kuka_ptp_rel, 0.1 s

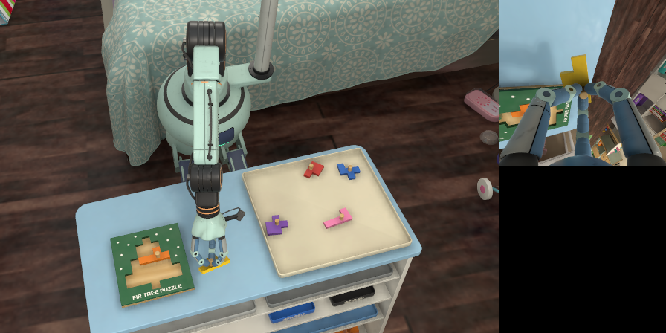R joints 13 27 90 6 29 2, 599 -137 104, 36 -7 -93, 88 -31 36, 8, tips 0 -10 146, 10 6 146, -11 7 146. Torso joints 117. Base. Camera 1436 -276 1453, -63 18 -75, 27 96 1

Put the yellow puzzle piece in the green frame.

PTP_REL {A1 2.47, A2 1.98, A3 -3.82, A4 0.02, A5 5.70, A6 1.33}
GRIP(0.0)
